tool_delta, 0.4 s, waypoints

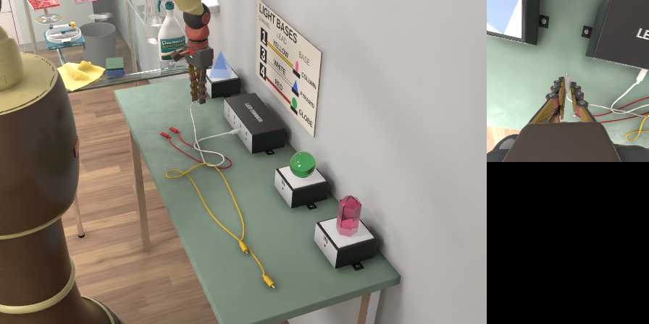R -131 955 1712, 1 100 -1, 59 -1 -81, 11. Base. Camera 1026, 1 58 82, 100 -1 0

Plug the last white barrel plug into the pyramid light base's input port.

R535368504501500517489 B500500500
